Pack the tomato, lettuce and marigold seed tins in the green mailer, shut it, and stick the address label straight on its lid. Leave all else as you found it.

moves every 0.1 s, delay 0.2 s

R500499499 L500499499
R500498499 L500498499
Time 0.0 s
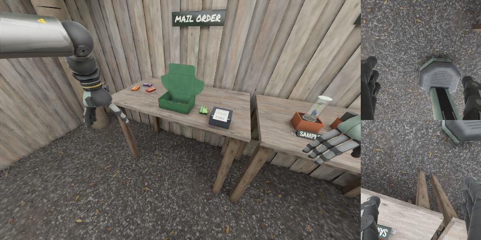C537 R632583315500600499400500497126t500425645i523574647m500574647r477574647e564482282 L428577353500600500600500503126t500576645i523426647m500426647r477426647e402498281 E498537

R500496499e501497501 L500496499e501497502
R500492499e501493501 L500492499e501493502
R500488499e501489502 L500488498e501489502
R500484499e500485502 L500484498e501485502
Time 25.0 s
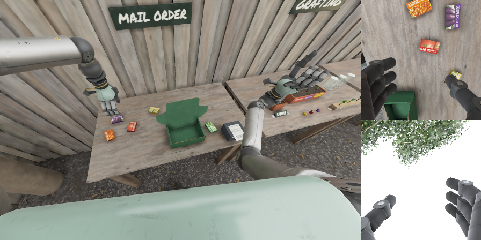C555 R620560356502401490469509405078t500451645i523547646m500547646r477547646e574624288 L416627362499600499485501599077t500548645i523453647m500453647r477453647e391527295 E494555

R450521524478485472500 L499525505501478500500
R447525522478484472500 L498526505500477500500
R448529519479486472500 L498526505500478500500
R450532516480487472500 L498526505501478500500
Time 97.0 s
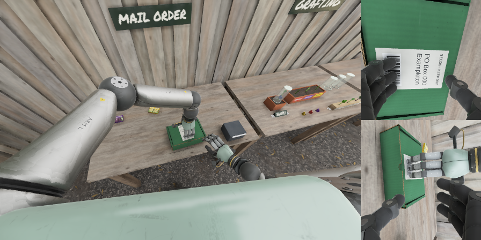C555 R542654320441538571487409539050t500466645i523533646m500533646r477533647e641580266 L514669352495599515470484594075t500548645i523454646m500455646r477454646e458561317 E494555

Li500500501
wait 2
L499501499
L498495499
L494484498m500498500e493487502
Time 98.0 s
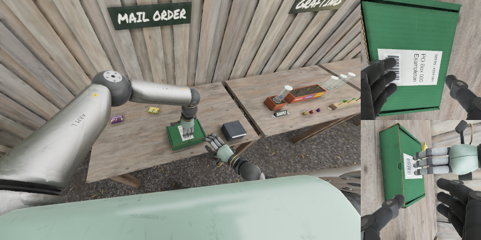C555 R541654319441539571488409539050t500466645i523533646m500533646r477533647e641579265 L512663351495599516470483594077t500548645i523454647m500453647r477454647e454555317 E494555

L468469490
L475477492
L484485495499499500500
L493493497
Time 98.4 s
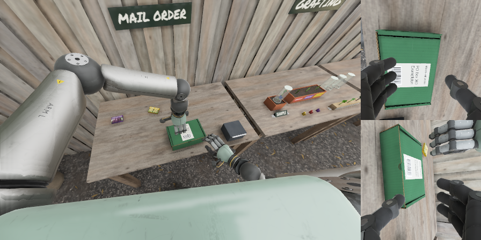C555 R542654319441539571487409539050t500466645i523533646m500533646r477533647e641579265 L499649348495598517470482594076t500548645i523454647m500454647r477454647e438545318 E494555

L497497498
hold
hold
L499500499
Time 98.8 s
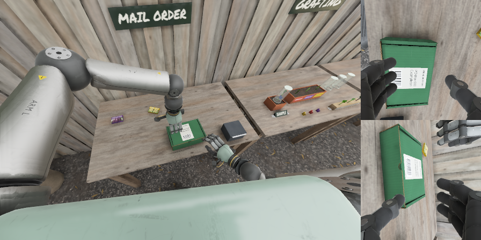C555 R542654320441539571487409539050t500466645i523533646m500533646r477533647e641579265 L495645347495599516470483594076t500548645i523454647m500454647r477454647e434542317 E494555

hold
hold
hold
hold
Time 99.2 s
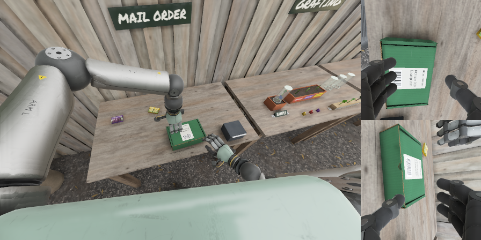C555 R542654320441539571487409539050t500466645i523533646m500533646r477533647e641579265 L495645347495599516470483594076t500548645i523454647m500454647r477454647e434542317 E494555

hold
hold
hold
hold
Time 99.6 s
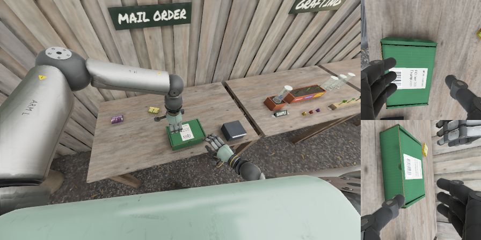C555 R542654320441539571487409539050t500466645i523533646m500533646r477533647e641579265 L495645347495599516470483594076t500548645i523454647m500454647r477454647e434542317 E494555

done
